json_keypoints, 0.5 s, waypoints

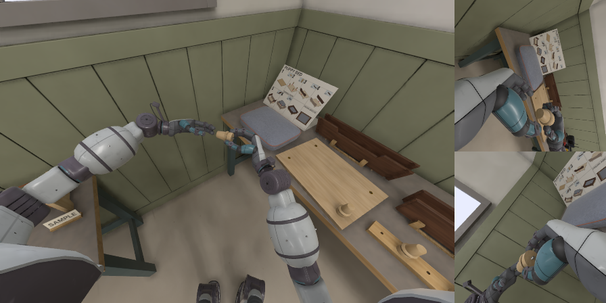R 593 29 1064, 34 94 -1, 94 -34 0, 36, tips 21 29 153, 33 86 154, 8 86 155. L 631 145 1058, -34 -94 0, -81 29 51, 69, tips 21 -13 154, 33 -103 155, 9 -103 155. Base. Head 5 50. Camera 130 7 1526, 64 5 -77, 9 -100 0
{"right": {"points": [552.3, -83.8, 1065.0, 566.5, 38.6, 1064.1, 619.3, 19.7, 1063.9], "thumb": [20.7, 29.3, 153.0], "index": [33.3, 85.6, 154.5], "middle": [8.3, 86.0, 154.6]}, "left": {"points": [672.3, 257.4, 1058.2, 595.1, 157.8, 1080.9, 667.5, 131.5, 1035.5], "thumb": [21.5, -13.2, 153.7], "index": [33.4, -103.1, 154.8], "middle": [9.1, -103.0, 154.6]}, "base": [0.0, 0.0, 0.000], "head": [0.086, 0.872]}

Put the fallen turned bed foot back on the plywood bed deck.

{"right": {"points": [551.5, -84.0, 1064.7, 572.8, 35.9, 1063.9, 611.6, 22.0, 1063.8], "thumb": [23.6, 65.3, 141.0], "index": [31.1, 66.8, 148.8], "middle": [8.2, 67.2, 147.7]}, "left": {"points": [671.6, 257.1, 1058.7, 594.7, 157.2, 1081.2, 667.2, 131.2, 1035.8], "thumb": [21.5, -12.8, 153.7], "index": [33.4, -103.3, 154.8], "middle": [8.6, -103.1, 154.6]}, "base": [42.6, -22.5, -0.309], "head": [0.087, 0.872]}
